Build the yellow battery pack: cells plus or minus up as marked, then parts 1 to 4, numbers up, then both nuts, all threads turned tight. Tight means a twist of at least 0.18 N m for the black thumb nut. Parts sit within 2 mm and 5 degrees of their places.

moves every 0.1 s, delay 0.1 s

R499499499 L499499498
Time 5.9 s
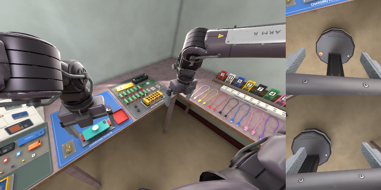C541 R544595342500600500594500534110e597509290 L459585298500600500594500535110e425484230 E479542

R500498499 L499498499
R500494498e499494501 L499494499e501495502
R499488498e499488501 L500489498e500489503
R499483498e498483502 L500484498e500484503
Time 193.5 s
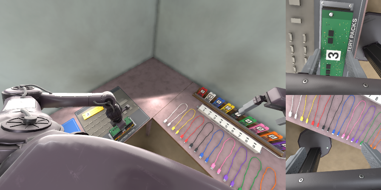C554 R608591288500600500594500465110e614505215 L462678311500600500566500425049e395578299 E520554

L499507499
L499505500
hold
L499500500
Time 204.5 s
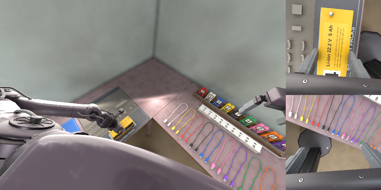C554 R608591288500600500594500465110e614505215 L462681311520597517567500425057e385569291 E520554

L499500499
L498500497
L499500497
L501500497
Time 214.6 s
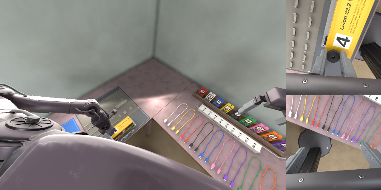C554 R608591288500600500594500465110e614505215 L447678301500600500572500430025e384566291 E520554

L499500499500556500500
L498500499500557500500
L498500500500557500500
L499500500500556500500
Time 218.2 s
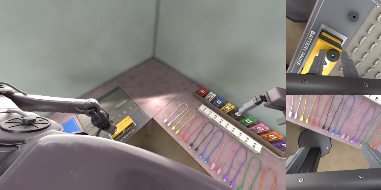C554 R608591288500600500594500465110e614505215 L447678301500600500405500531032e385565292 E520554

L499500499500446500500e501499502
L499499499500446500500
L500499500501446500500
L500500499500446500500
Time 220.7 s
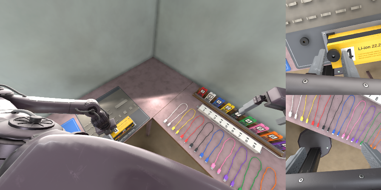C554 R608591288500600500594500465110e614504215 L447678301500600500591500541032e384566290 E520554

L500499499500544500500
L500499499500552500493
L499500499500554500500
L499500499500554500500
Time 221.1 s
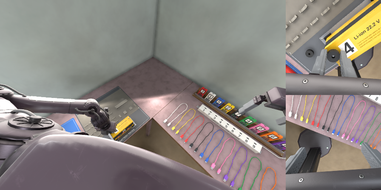C554 R608591288500600500594500465110e614505215 L447678301500600500599500485024e384566290 E520554

L499500499500554500500
L499500499500554500500
L499500499500554500500
L499500499500554500500e502498504
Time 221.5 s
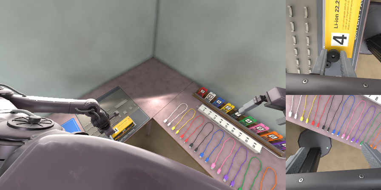C554 R608591288500600500594500465110e614505215 L447678301500600500556500417024e384566290 E520554

L499500499500554500500
L499500500500554500500
L499500500500554500500
L499500500500554500500
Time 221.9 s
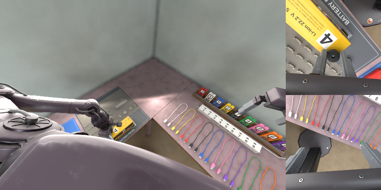C554 R608591288500600500594500465110e614505215 L447678301500600500477500403024e384565291 E520554

L499500500500554500500
L499500500501554500500
L499500500501554500500
L500500500500554500500
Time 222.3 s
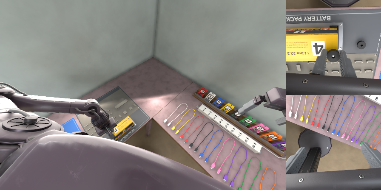C554 R608591288500600500594500465110e614505215 L447678301500600500408500461024e385565292 E520554

L500500500500554500500
L500500500500554500500
L500500500500554500500
L500500500500554500500e502498505
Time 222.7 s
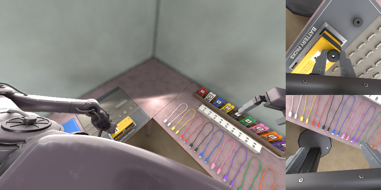C554 R608591288500600500594500465110e614505215 L447678301500600500405500531024e385565292 E520554

L500500500500554500500
L501500500500554500500
L501500500500554500500
L501500499500554500500
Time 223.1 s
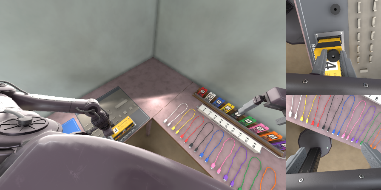C554 R608591289500600500594500465110e614505215 L447678301500600500469500595024e385564293 E520554

L501500499500554500500
L501500499500554500500
L501500499500550500500
L501500499500532500500
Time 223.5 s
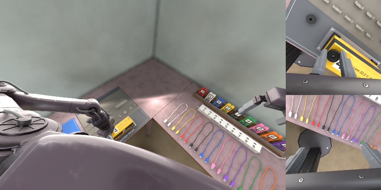C554 R608591288500600500594500465110e614505215 L447678301500600500539500592024e386564293 E520554

hold
hold
hold
L501500499500498500510
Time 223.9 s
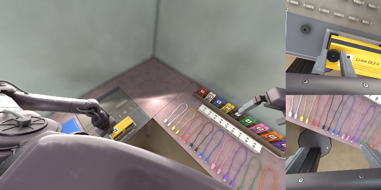C554 R608591288500600500594500465110e614505215 L447678301500600500563500577024e386564293 E520554

L501500499500492500508
L501500499500473500500
L500500498500455500500
L499500498500447500500
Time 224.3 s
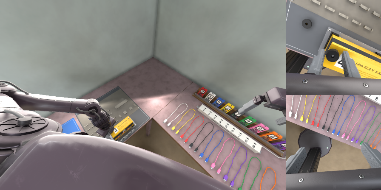C554 R608591288500600500594500465110e614505215 L447678301500600500539500592034e385564293 E520554

L499499499500446500500
L500499499500446500500
L500500499501446500500
L500500499501446500500e501500502
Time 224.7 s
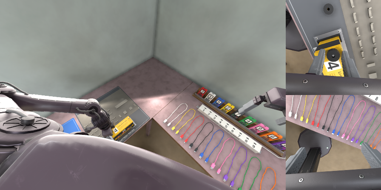C554 R608591288500600500594500465110e614505215 L447678301500600500450500586032e385565292 E520554

L500499499500446500500
L500499500500446499500
L499500499500446500500
L499500499500446500500
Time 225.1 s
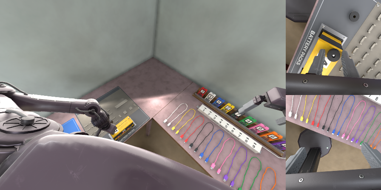C554 R608591288500600500594500465110e614505215 L447678301500600500402500521032e385565292 E520554

L500500498500446500500
L500499499500446500500
L500499499500446500500
L500500499500446500500
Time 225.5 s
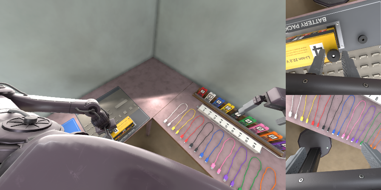C554 R608591288500600500594500465110e614505215 L447678301500600500413500451032e385565291 E520554

L500500499500446500500
L500499499500446500500
L499499499500446501500e501500503
L499500499500446501500
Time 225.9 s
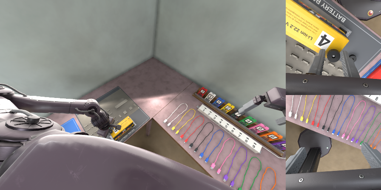C554 R608591288500600500594500465110e614505215 L447678301500600500487500401032e385565291 E520554

L500500499501446500500
L500500498500446500500
L500499499500446500500
L500499499500446500500
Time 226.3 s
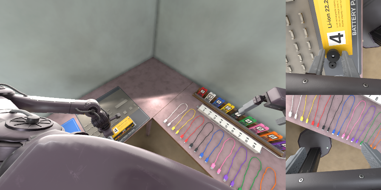C554 R608591288500600500594500465110e614505215 L447678301500600500556500417032e385566291 E520554

L499500499500446500500
L500500500501446500500
L500500499500446500500
L500499499500446499500
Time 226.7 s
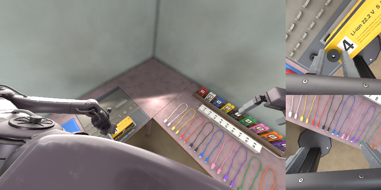C554 R608591288500600500594500465110e614505215 L447678301500600500600500496032e384567290 E520554

L500499499500450500500
L500499499500469500500
hold
hold
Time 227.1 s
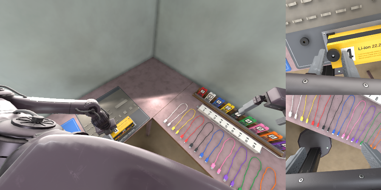C554 R608591288500600500594500465110e614505215 L447678301500600500591500543032e384567290 E520554

L500500499501500500500
hold
L500500499500500500500
hold
L500499500500500500493
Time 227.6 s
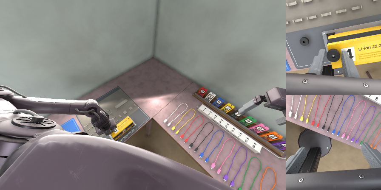C554 R608591288500600500594500465110e614505215 L447678301500600500590500543032e384567290 E520554

L500499500500502500500
L500499499500508500500
L499499499500528500500e501498503
L500499499500548500493
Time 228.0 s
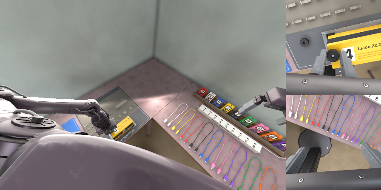C554 R608591288500600500594500465110e614505215 L447678301500600500593500538025e384567290 E520554

L500500499500556500500
L500500499500558500500
L500500499500558500500
L500500499500558500500
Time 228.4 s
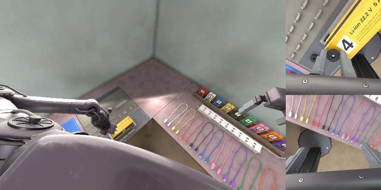C554 R608591288500600500594500465110e614505215 L447678301500600500592500460024e384566290 E520554

L500500499500558500500
L500500499500558500500
L500500499500558500500
L500500499500558500500e501498504
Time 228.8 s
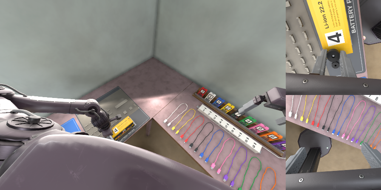C554 R608591288500600500594500465110e614505215 L447678301500600500527500404024e384566291 E520554

L500500499500558500500
L500500499500558500500
L500500499500558500500
L500500499500558500500
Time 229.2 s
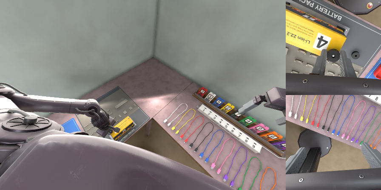C554 R608591288500600500594500465110e614505215 L447678301500600500442500418024e385565291 E520554

L500500499500559500500
L500500499500558500500
L500500499500558500500
L500500499500558500500
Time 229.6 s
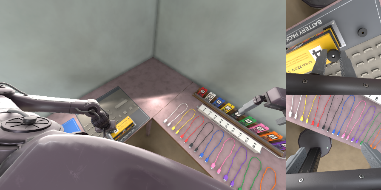C554 R608591288500600500594500465110e614505215 L447678301500600500400500494024e385565292 E520554

L500500499500558500500
L500500499500558500500
L500500499500558500500e502498505
L500500499500558500500
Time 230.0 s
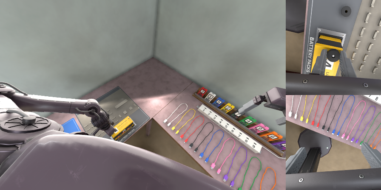C554 R608591288500600500594500465110e614505215 L447678301500600500432500574024e385565292 E520554

L500500499500559500500
L500500499500558500500
L500500499500558500500
L500500499500554500500
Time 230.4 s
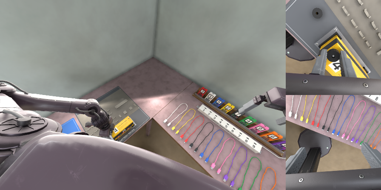C554 R608591288500600500594500465110e614505215 L447678301500600500514500599024e385564293 E520554

L500500499500534500500
L500500499500512500500
hold
hold
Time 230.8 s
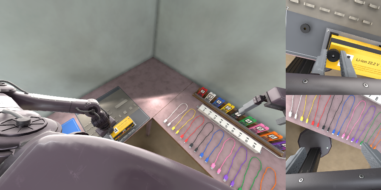C554 R608591288500600500594500465110e614505215 L447678301500600500562500578024e385564293 E520554

L500500499500497500510
L500500499500492500507
L500500499500474500500
L500500499500456500500
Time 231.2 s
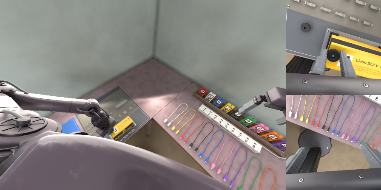C554 R608591288500600500594500465110e614505215 L447678301500600500558500582024e385564293 E520554

L500500499500448500500
L499499499500446500500
L499499500500446500500
L500500499500446500500
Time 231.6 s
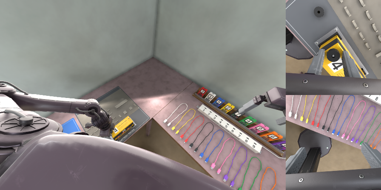C554 R608591288500600500594500465110e614505215 L447678301500600500477500597034e385565292 E520554

L500500499500446500500
L500500499501446500500e502500502
L500499499501446500500
L500499500500446500500
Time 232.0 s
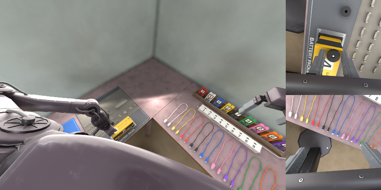C554 R608591288500600500594500465110e614505215 L447679301500600500413500549031e385565292 E520554

L499500499500446500500
L500500499500446500500
L500499499500446500500
L499499499500446500500
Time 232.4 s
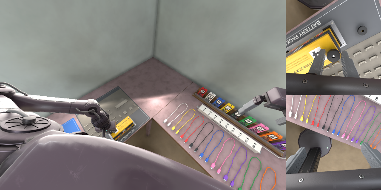C554 R608591288500600500594500465110e614505215 L447679301500600500402500479031e385565292 E520554

L499500499500446500500
L500500499500446500500
L500500499500446500500
L500499499500447500500
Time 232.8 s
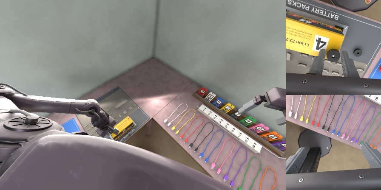C554 R608591288500600500594500465110e614505215 L447679301500600500449500414031e385566291 E520554

L500499499500447500500
L499500499500446500500e501500502
L499500499500446500500
L500499499500446500500
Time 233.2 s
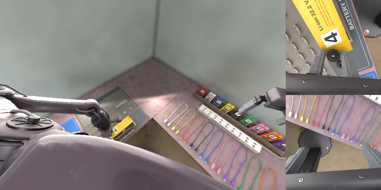C554 R608591288500600500594500465110e614505215 L446678301500600500538500408031e384565291 E520554

L500499498500446500500
L500500499500446500500
L500500498500446500500
L500499499500446500500
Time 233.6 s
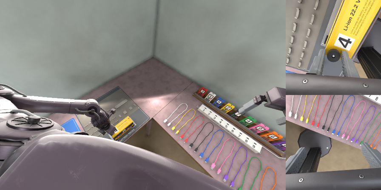C554 R608591288500600500594500465110e614505215 L447678301500600500594500466031e384566290 E520554

L500499499500446500500
L500500500500450500500
L500500499500469500500
hold
